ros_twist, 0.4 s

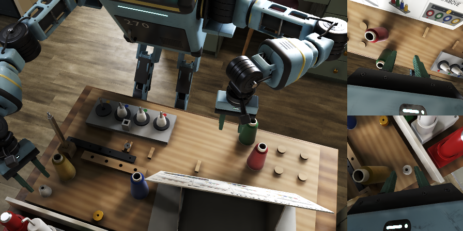R 724 -141 76, 18 47 -86, 94 -35 0, 48. L 425 363 163, 9 0 -100, 12 -99 1, 45. Base. Camera 985 360 966, -56 -17 -81, -30 95 0

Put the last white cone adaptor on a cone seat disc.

right_twist: {linear: {x: 0.000, y: 0.000, z: 0.000}, angular: {x: 0.00, y: 0.00, z: 0.00}}
right_gripper: {position: 0.048}
left_twist: {linear: {x: 0.025, y: 0.206, z: -0.005}, angular: {x: -0.03, y: 0.16, z: -0.19}}
left_gripper: {position: 0.045}
cmd_vel: {linear: {x: 0.000, y: 0.000}, angular: {z: 0.000}}
